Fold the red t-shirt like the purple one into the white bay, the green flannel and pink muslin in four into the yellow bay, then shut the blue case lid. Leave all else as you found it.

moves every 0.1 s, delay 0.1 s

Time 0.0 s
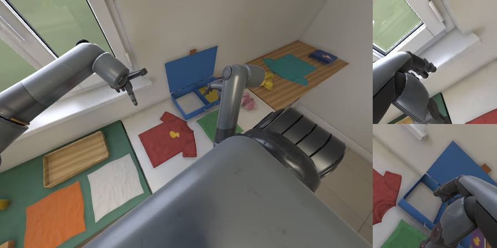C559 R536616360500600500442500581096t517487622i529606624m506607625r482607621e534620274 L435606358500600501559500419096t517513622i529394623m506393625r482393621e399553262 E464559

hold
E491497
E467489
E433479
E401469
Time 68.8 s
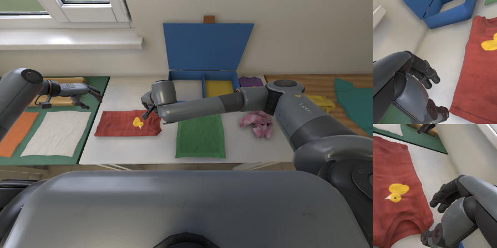C563 R461623334500600500428500570045t517516623i526577625m506578625r485578621e570572312 L386624345500600500430500428045t517484624i526423625m506422624r485423621e376570242 E500563

R493500497500496499500e494495504 L506500501500503500500t500504500i500496500m500497500r500496500
R486501493500493500500t500497500i500503500m500503500r500503500e490495504 L511501501500508500500
R478502489500489500500 L517502502500512500500t500502500
R472503485500485500500 L522503503500515500500
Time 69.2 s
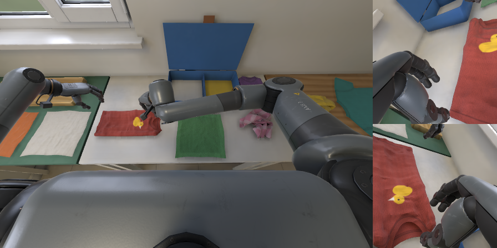C563 R458623332500600500424500565050t517514623i527580625m506580625r484580621e568571313 L388624345500600500426500432050t517487624i527420625m506420624r484419621e376570243 E500563

R470505485500483501500 L524506502500517500500
R472507486500483501500 L523507502500517500500
R474508487500483500500 L522508502500516499500
R475509488500484500500 L522509502500516499500
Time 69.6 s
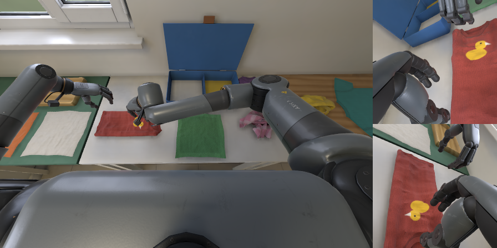C563 R446626326500600500411500545051t517513623i527581625m506581625r484581621e558570314 L398626346500600500412500452051t517487624i527419625m506419624r484419621e377573249 E500563

R476510490500484501500 L522511502500517500500
R478511491500484501500 L520511502500516500500
R480511492500484500500 L520511501499516500500
R481511494500485500500e477491500 L519512500499515500500
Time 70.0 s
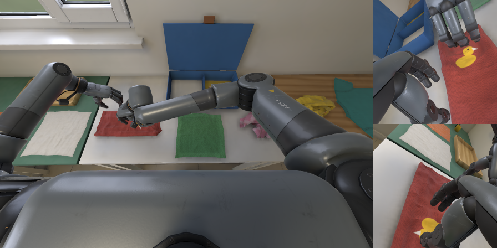C563 R435631321500600500402500521051t517513623i527581625m506581625r484581621e548569315 L407631347500600500403500476051t517487624i527419625m506419624r484419621e380577257 E500563

R481515495500489500500 L520515500500511500500
R481518495500493500500 L520519500500506500500
R483520495500495501500 L519521500500505500500
R486521497500496501500 L517521500500504500500
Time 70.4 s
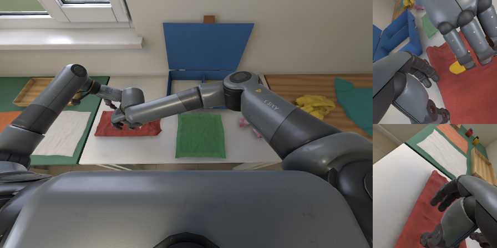C563 R426637319501600500400501503051t517513623i527581625m506581625r484581621e537568313 L416637347500600500400500493051t517487624i527419625m506419624r484419621e384581262 E500563

R492519498500497500500 L511518500501503500500
R496515499500498500500 L505515500501502500500
R499513500 L502513499500501500500
R500511500 L501511500
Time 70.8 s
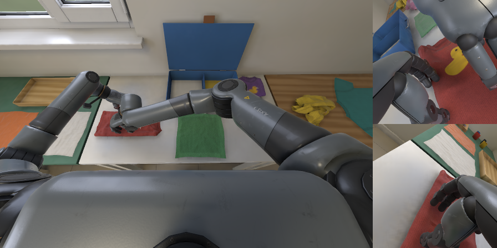C563 R422645318500600500400500499051t517513623i527581625m506581625r484581621e531571310 L421646347500600500400500498051t517487624i527419625m506419624r484419621e387585264 E500563

R501509500 L500510500
R500508500 L500508500
R500506500 L500506500
R500503500
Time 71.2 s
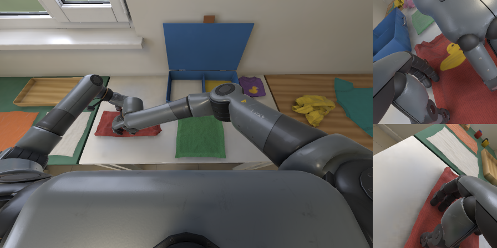C563 R422650318500600500400500498051t517513623i527581625m506581625r484581621e530573308 L421650348500600500400500498052t517487624i527419625m506419624r484419621e388586265 E500563

L499504499
L499504500
hold
Ri500501500
Rt500504500i500498500m500497500r500497500 Lt500497500i500503500m500502500r500503500
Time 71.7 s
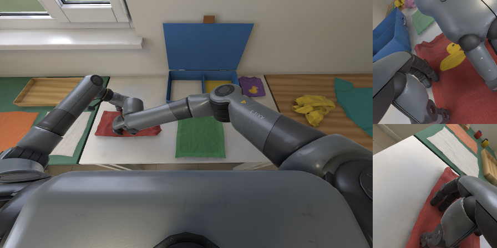C563 R422650318500600500400500498052t517513623i527580625m506581625r484581621e530574308 L421650348501600500400501498051t517487624i527419625m506419624r484419621e388587265 E500563

Rt500506500i500495500m500495500r500495500 Lt500494500i500505500m500505500r500505500
hold
Rt500505500i500495500m500495500r500495500 Lt500495500i500505500m500505500r500505500
Rt500504500i500495500m500495500r500495500 Lt500496500i500505500m500505500r500505500
Rt500504500m500495500r500495500 Lt500496500
